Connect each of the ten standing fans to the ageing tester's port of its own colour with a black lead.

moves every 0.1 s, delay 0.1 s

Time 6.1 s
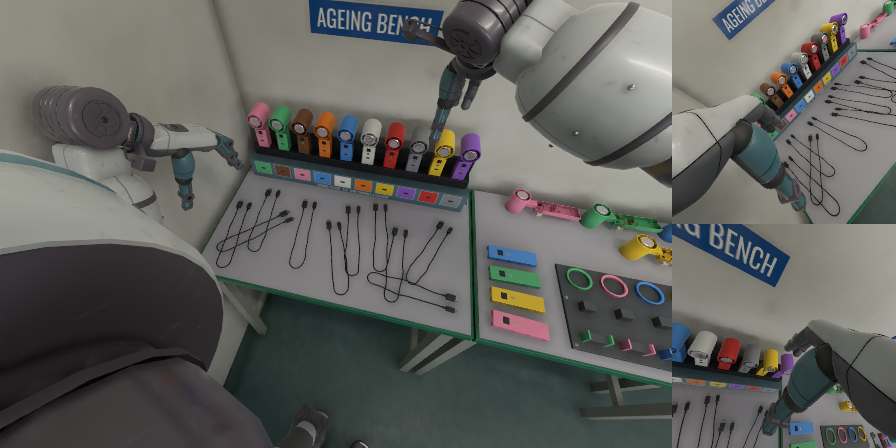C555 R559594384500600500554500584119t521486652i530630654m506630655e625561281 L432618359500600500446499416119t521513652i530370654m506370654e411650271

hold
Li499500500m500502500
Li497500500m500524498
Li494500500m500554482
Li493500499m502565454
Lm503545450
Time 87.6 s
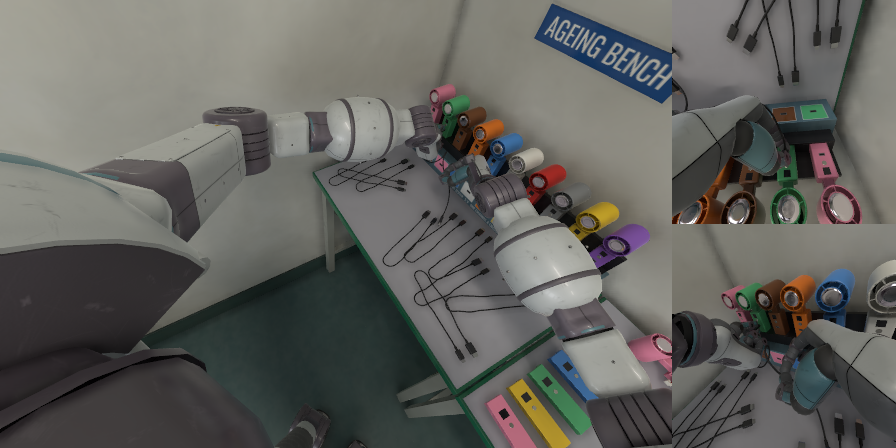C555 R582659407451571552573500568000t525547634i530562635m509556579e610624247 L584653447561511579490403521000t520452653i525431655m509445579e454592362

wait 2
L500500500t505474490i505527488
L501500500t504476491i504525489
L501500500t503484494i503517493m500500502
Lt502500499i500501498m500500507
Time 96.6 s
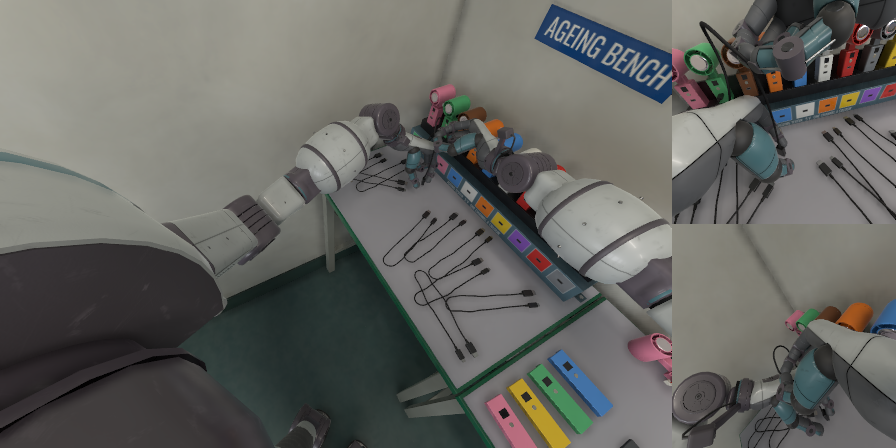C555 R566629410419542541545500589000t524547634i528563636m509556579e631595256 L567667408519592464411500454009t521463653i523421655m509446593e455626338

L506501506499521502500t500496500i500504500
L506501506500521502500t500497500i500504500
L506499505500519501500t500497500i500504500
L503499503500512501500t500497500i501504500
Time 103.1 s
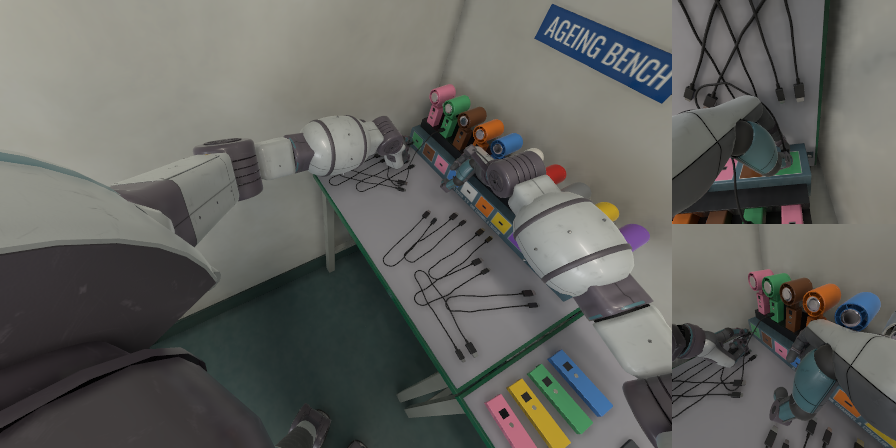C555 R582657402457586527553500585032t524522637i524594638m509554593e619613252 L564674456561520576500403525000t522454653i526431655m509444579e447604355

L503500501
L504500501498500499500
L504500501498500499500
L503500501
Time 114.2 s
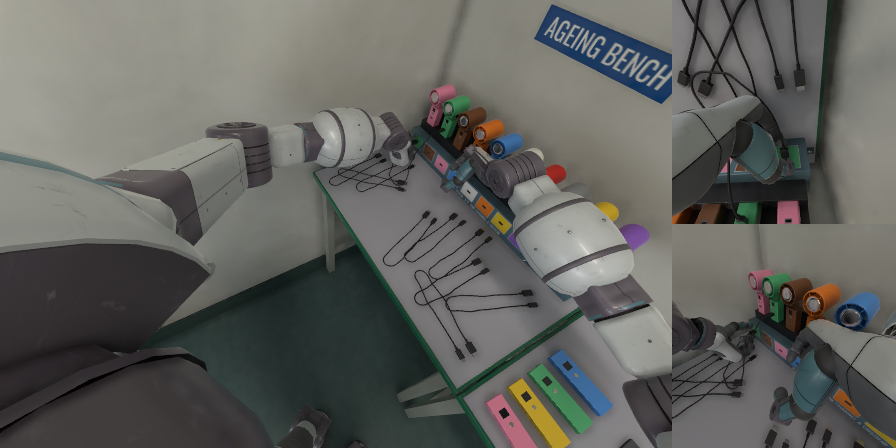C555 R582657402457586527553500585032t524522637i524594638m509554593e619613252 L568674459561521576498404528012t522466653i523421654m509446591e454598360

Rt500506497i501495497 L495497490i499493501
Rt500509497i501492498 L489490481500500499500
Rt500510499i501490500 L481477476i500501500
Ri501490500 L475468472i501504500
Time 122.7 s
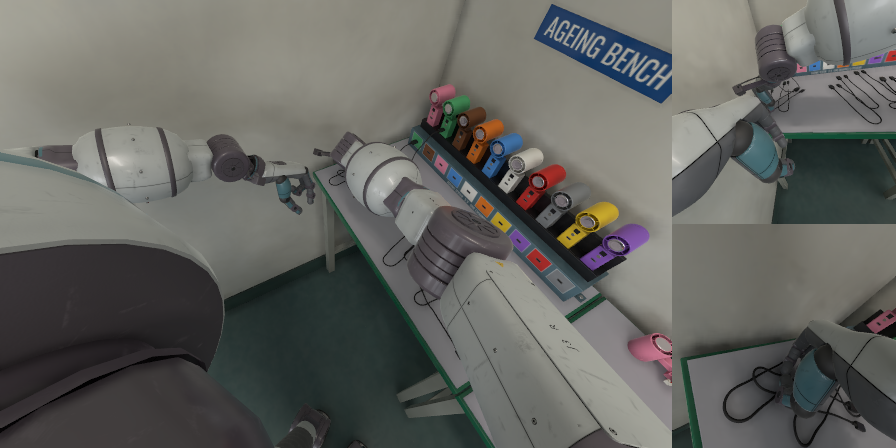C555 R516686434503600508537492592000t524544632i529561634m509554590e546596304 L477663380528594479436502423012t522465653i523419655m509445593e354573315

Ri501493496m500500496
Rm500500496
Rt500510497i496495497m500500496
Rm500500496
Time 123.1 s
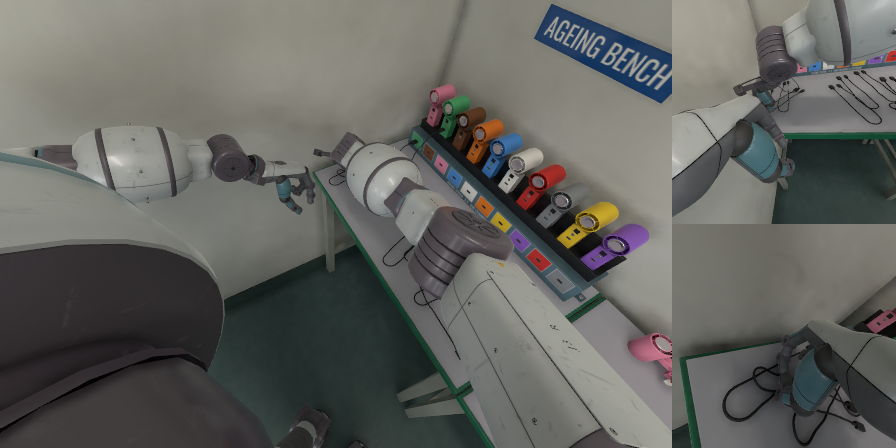C555 R516686434503600508537492592000t525545632i533560634m509554585e546596304 L477663380528594479436502423012t522465653i523419655m509445593e354573315

Ri498493495m500500496 L500501501
Rt503510496m500500496
R502500500t502510496i500492494m500501497
R501496501i497493495
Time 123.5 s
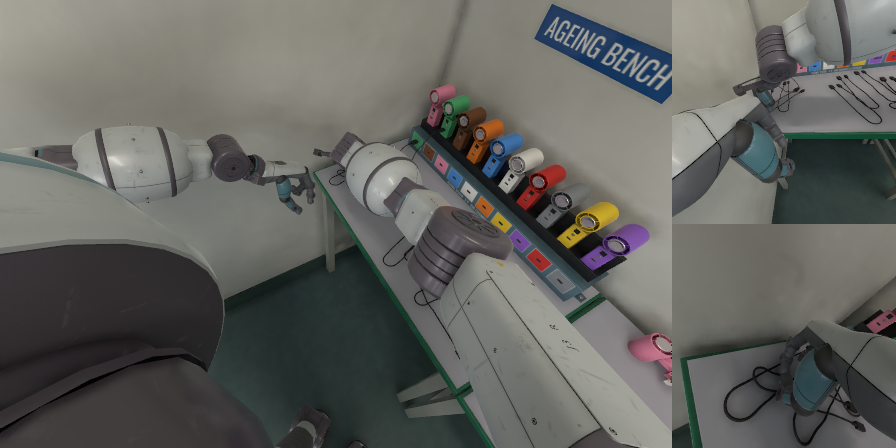C555 R517686434503600508537492592000t525546633i533560634m509554580e546596304 L477663380528594479436502423012t522465653i523419655m509445593e354573315

R501490501m500502499
R500484501
R500477499e519492502
R501470498501501501500e525490502
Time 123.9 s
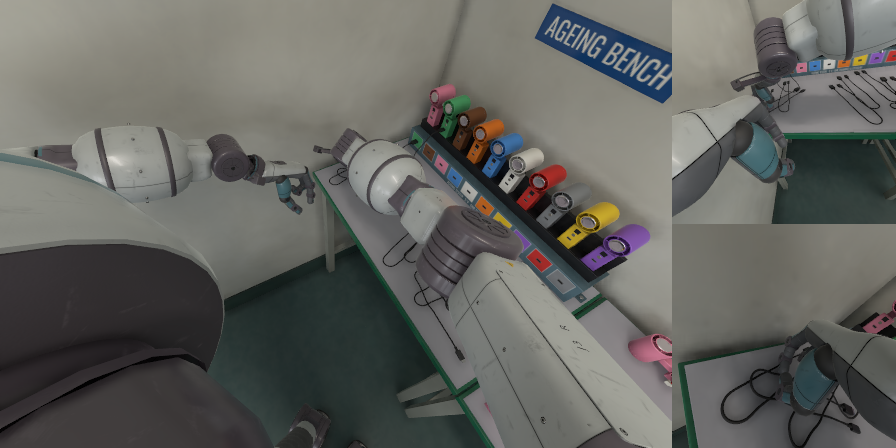C556 R517681434503600508537491592000t525546633i532561635m509556579e552594304 L477663380528594479436502423012t522465653i523419655m509445593e354573314

R503460495501502503500e536490499
R506452491502504506500e544491496
R511444486503507510500e555491492
R516440481504510514500e563484490 L501500500
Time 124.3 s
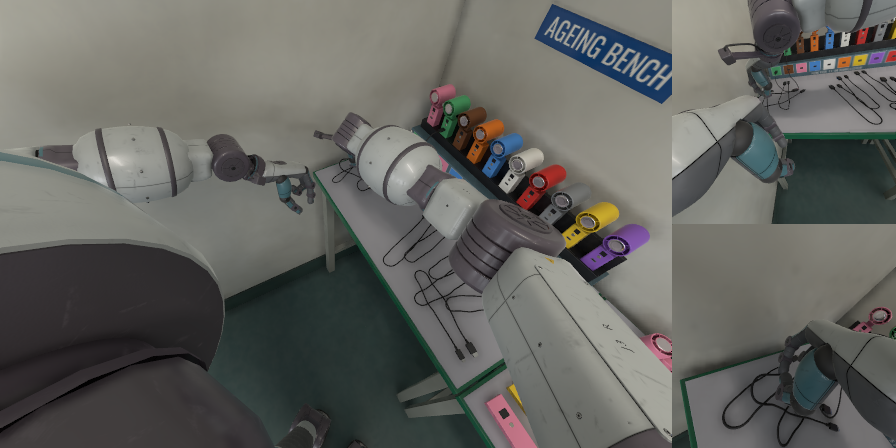C556 R518664432499599511542490590000t525546633i532561635m509556579e570591302 L477663380528594479436502423012t522465653i523419655m509445593e354573314

R519440475505512517500e565484485 L507500504500499500500
R521440472506514518500e564481482 L517499511500498500500
R519441473506513518500e555483481 L528499518500497500500
R516441477505511516500e544485483 L536498523500496500500
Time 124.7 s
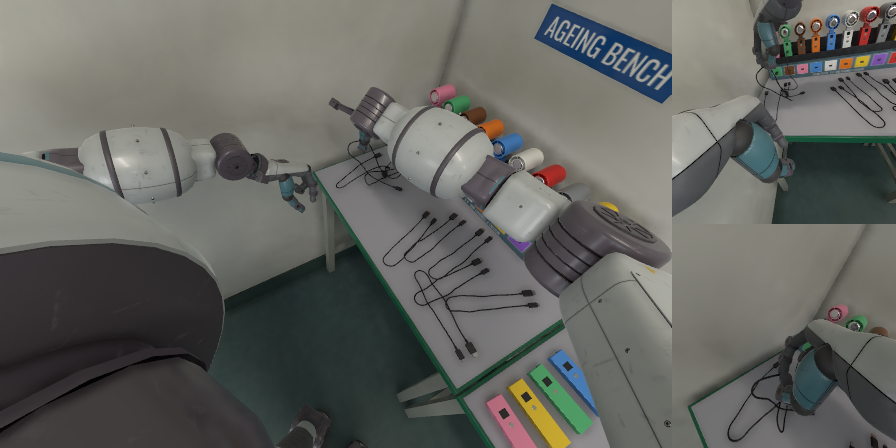C555 R525639422479595522559494581000t525546633i532561635m509556579e595584296 L481662383528594479437502422012t522465653i523419655m509445593e358583315

R512437483503508511500e531484489 L543497529500495500500
R509436485501504506500e522479495 L547498532500494500500
R513448476500501503500e526482489 L549498533501494501500
R521465462e535488479 L549497533501494501500
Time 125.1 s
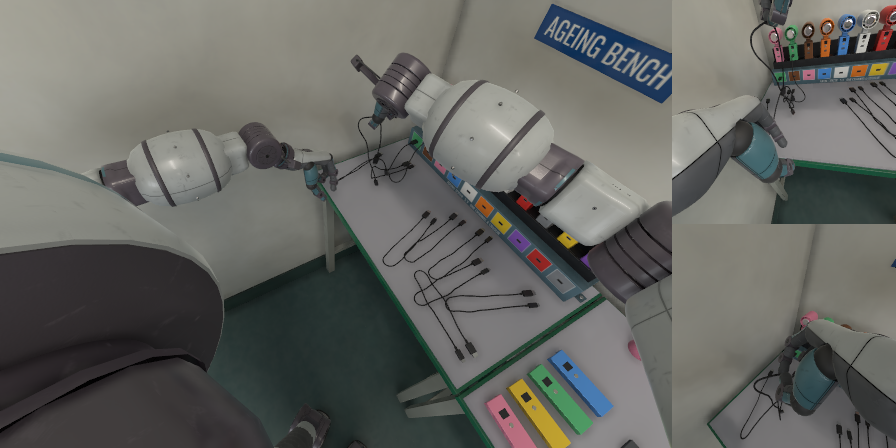C555 R529614415469591529566499575000t525546633i532561635m509556579e607577291 L499662395530593481443501418012t522465653i523419655m509445593e376603320

R524484455e535501472 L544497528501494500500
R523494459e528511472 L536498522501495500500
R516499470 L525498517
R510501480 L516500512501498500500
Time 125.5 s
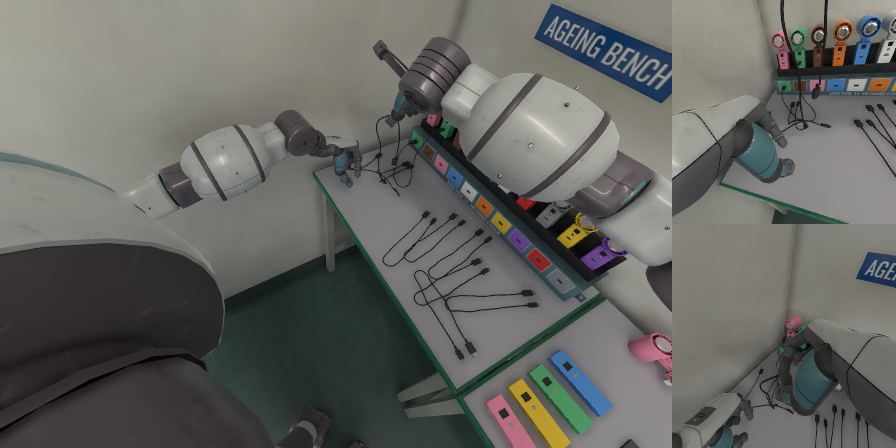C555 R538608399469590529567499575000t525546633i532561635m509556579e618579281 L515660406531594483449501414012t522465653i523419655m509445593e392614327

R504502489 L508500507
L502500502500499500500
R500501499499500500500 L500501500
hold
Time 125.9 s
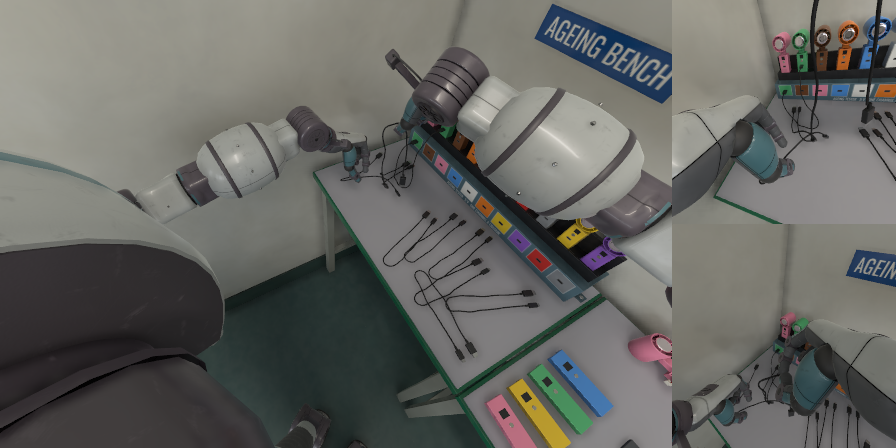C556 R540608394468590529566499575000t525546633i532561635m509556579e621580278 L519660408531594484450501413012t522465653i523419655m509445593e395615328

hold
hold
hold
L499501500
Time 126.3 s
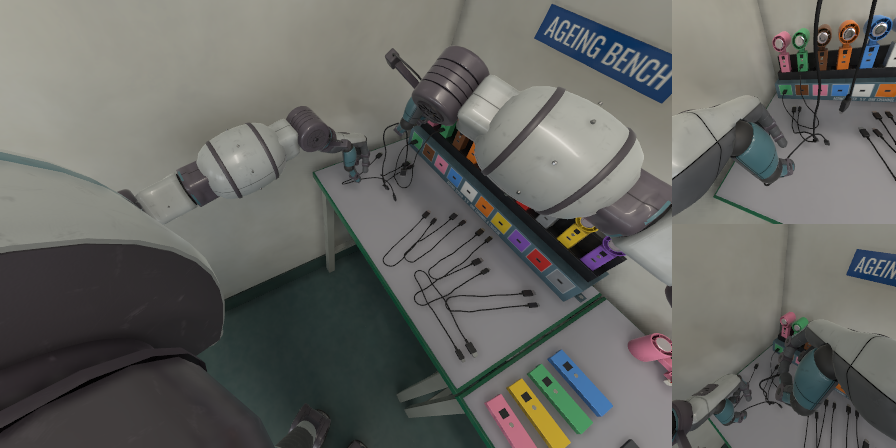C555 R540608395468591528566500575000t525546633i532561635m509556579e621580278 L519660409531594484450502413012t522465653i523419655m509445593e395615328

hold
hold
hold
hold
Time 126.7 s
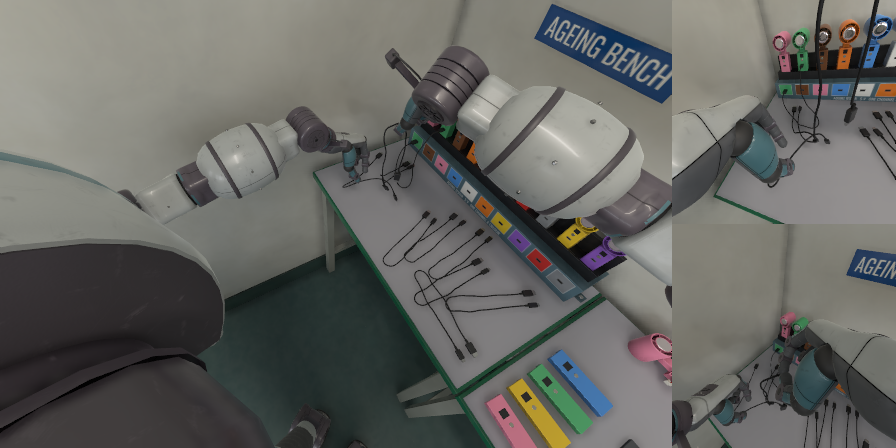C555 R540608395468591528566500575000t525546633i532561635m509556579e621580278 L519661409531594484450502413012t522465653i523419655m509445593e395615328

hold
hold
hold
hold
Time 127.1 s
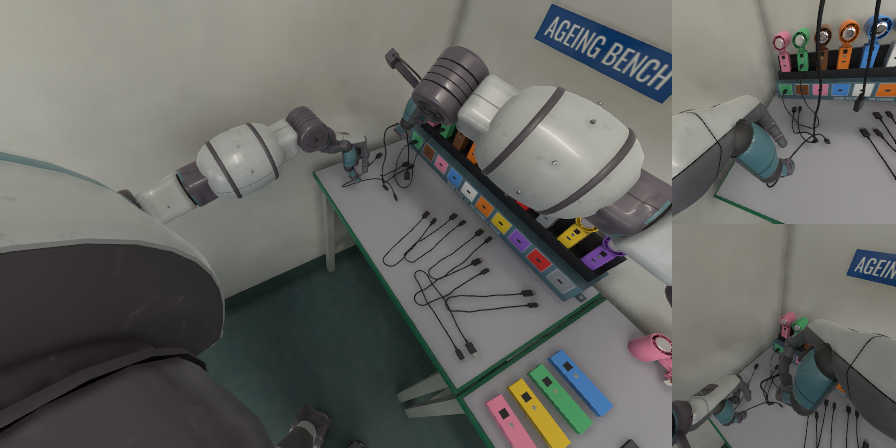C555 R540608395468591528566500575000t525546633i532561635m509556579e621580278 L519661409531594484450502413012t522465653i523419655m509445593e395615328

hold
hold
hold
hold
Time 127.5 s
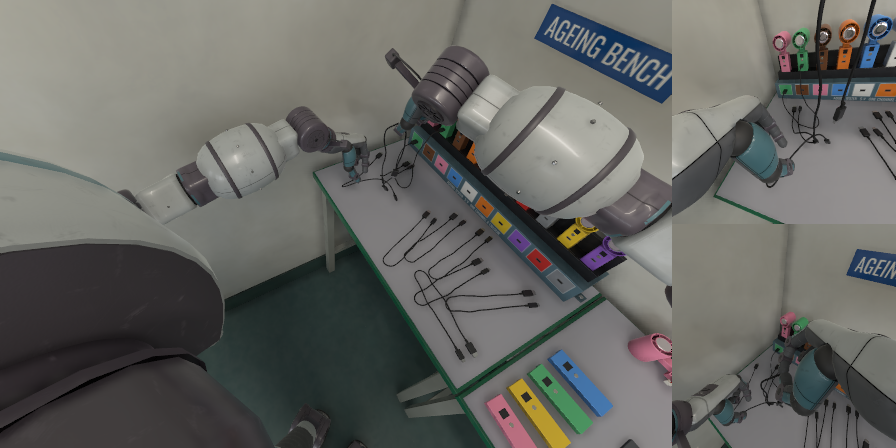C555 R540608395468591528566500575000t525546633i532561635m509556579e621580278 L519661409531594484450502413012t522465653i523419655m509445593e395615328

hold
hold
hold
hold
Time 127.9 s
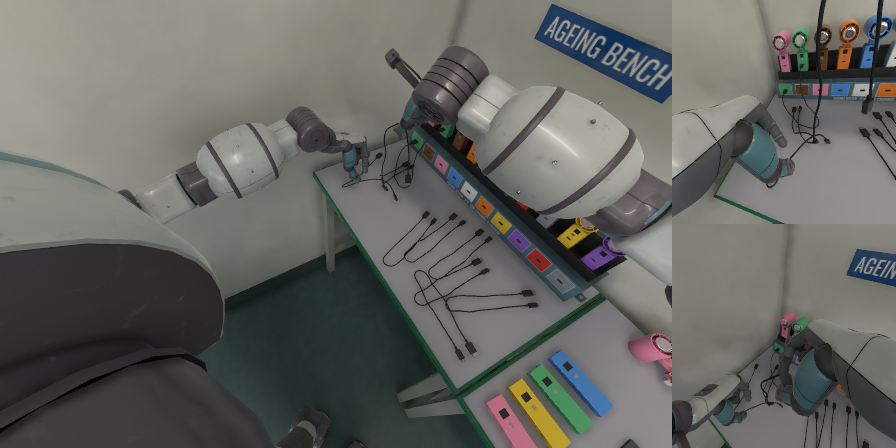C555 R540608395468591528566500575000t525546633i532561635m509556579e621580278 L519661409531594484450502413012t522465653i523419655m509445593e395615328

hold
hold
hold
hold
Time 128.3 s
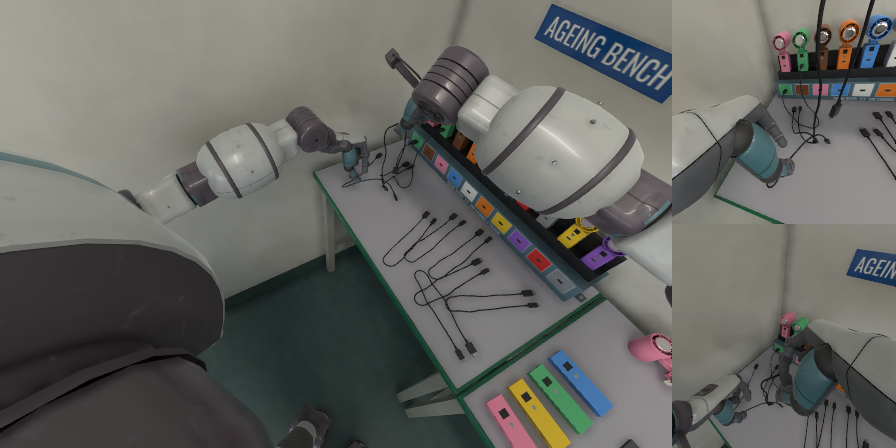C555 R540608395468591528566500575000t525546633i532561635m509556579e621580278 L519661409531594484450502413012t522465653i523419655m509445593e395615328

hold
hold
hold
hold
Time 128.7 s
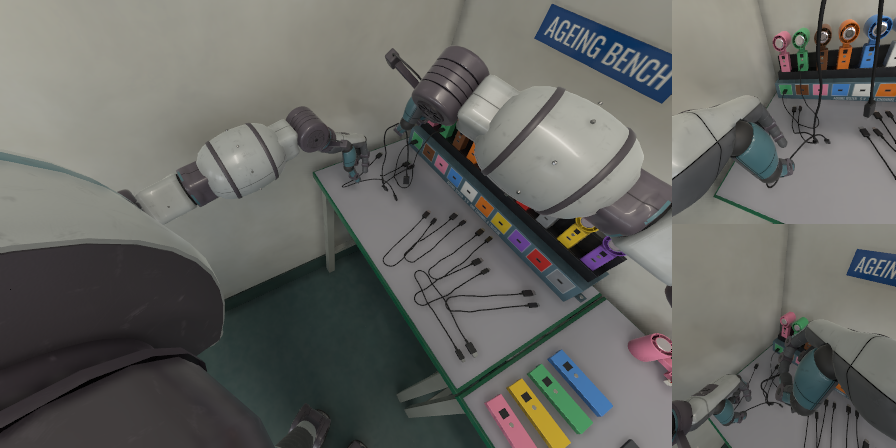C555 R540608395468591528566500575000t525546633i532561635m509556579e621580278 L519661409531594484450502413012t522465653i523419655m509445593e395615328

hold
hold
hold
hold
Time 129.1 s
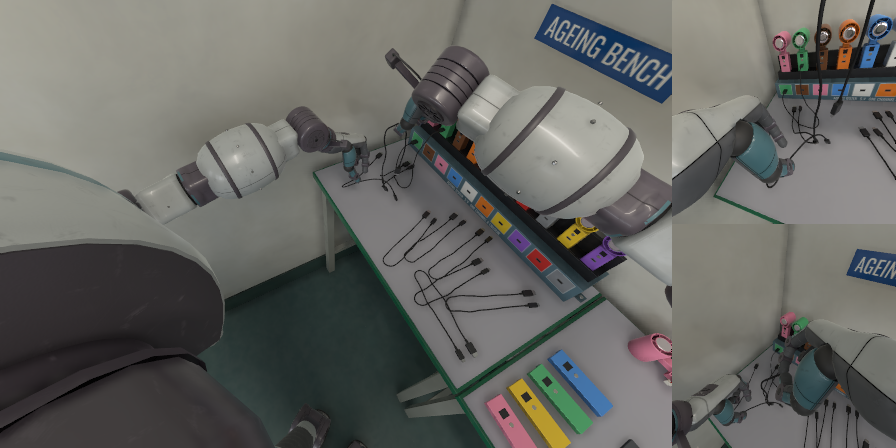C555 R540608395468591528566500575000t525546633i532561635m509556579e621580278 L519661409531594484450502413012t522465653i523419655m509445593e395615328

hold
hold
hold
hold
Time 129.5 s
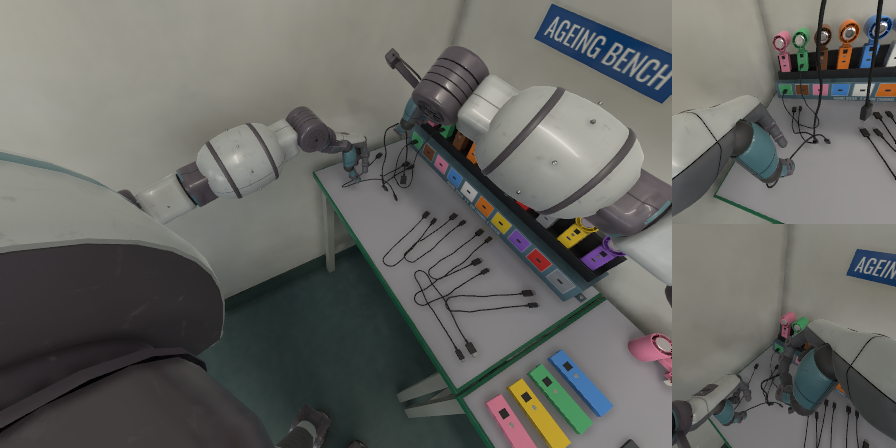C555 R540608395468591528566500575000t525546633i532561635m509556579e621580278 L519661409531594484450502413012t522465653i523419655m509445593e395615328

hold
hold
hold
hold
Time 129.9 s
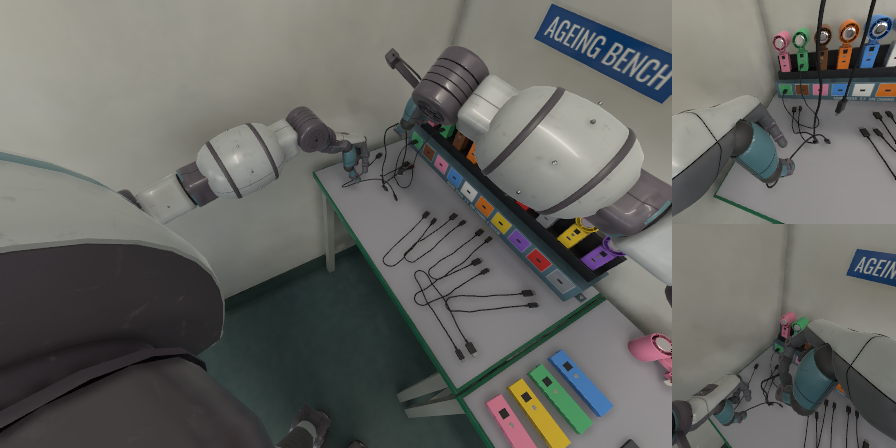C555 R540608395468591528566500575000t525546633i532561635m509556579e621580278 L519661409531594484450502413012t522465653i523419655m509445593e395615328

hold
hold
L503503499503498495500
L506506497506497490500
